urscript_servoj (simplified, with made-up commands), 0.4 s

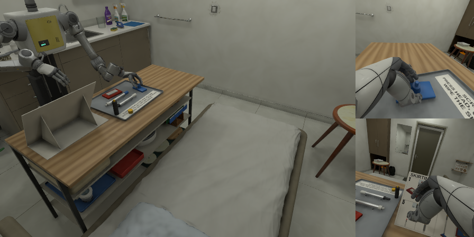R joints 33 77 -61 143 5 -56 108, 525 -208 1061, 25 40 -88, 97 -10 23, 36, tips 14 25 134, 25 76 136, 6 77 136, -11 78 131. L joints 17 13 -26 88 -32 -86 132, 672 288 864, 64 -1 -76, -1 -100 0, 40, tips 14 -23 134, 26 -78 135, 7 -79 135, -11 -44 72. Torso joints 811. Base. Camera 1726 -875 1630, -41 70 -58, 86 51 0
right: servoj([0.5692, 1.3447, -1.0649, 2.4983, 0.0939, -0.9826, 1.8872])
right: rq_move(167)
right: set_thumb([0.014, 0.025, 0.134])
right: set_index([0.025, 0.076, 0.136])
right: set_middle([0.006, 0.077, 0.136])
right: set_ring([-0.011, 0.078, 0.131])
left: servoj([0.3034, 0.2184, -0.4519, 1.5354, -0.5619, -1.4993, 2.3081])
left: rq_move(158)
left: set_thumb([0.014, -0.023, 0.134])
left: set_index([0.026, -0.078, 0.135])
left: set_middle([0.007, -0.079, 0.135])
left: set_ring([-0.011, -0.044, 0.072])
set_torso([0.811])
set_base([0.000, 0.000, 0.0000])

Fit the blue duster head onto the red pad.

right: set_thumb([0.015, 0.025, 0.134])
right: set_middle([0.006, 0.076, 0.135])
left: rq_move(219)
left: set_thumb([0.017, -0.036, 0.134])
left: set_index([0.026, -0.065, 0.135])
left: set_middle([0.007, -0.067, 0.135])
